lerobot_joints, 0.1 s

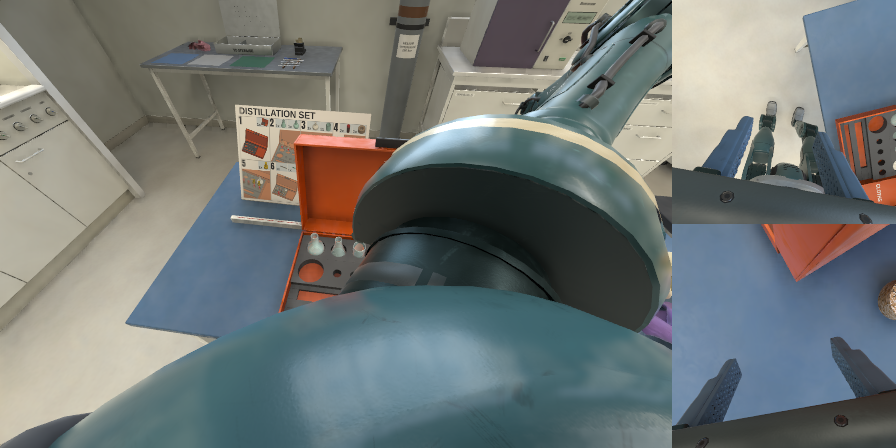R joints 39 113 -110 58 -27 70 -2, -15 -719 139, -7 26 -96, 99 17 -2, 90. L joints 126 34 -89 109 -60 99 -103, 360 104 433, 9 1 -100, 0 -100 -1, 60. Torso joints 498. Base. Head -55 50. Camera 74 -63 571, 37 -53 -77, -82 -57 0
{"right_j1.pos": 38.6, "right_j2.pos": 113.4, "right_j3.pos": -110.4, "right_j4.pos": 57.8, "right_j5.pos": -26.6, "right_j6.pos": 69.6, "right_j7.pos": -2.0, "right_grip.pos": 81, "left_j1.pos": 126.2, "left_j2.pos": 34.2, "left_j3.pos": -89.3, "left_j4.pos": 109.3, "left_j5.pos": -59.6, "left_j6.pos": 98.7, "left_j7.pos": -102.8, "left_grip.pos": 55, "t1.pos": 497.5, "forward.pos": 0.0, "left.pos": 0.0, "turn_left.pos": 0.0, "pan.pos": -54.9, "tilt.pos": 50.0}

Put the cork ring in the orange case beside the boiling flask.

{"right_j1.pos": 36.4, "right_j2.pos": 108.8, "right_j3.pos": -104.3, "right_j4.pos": 53.0, "right_j5.pos": -30.5, "right_j6.pos": 73.0, "right_j7.pos": -4.3, "right_grip.pos": 81, "left_j1.pos": 126.2, "left_j2.pos": 34.2, "left_j3.pos": -89.3, "left_j4.pos": 109.3, "left_j5.pos": -59.6, "left_j6.pos": 98.7, "left_j7.pos": -102.8, "left_grip.pos": 55, "t1.pos": 497.6, "forward.pos": -0.1, "left.pos": -0.1, "turn_left.pos": 0.0, "pan.pos": -54.9, "tilt.pos": 50.0}
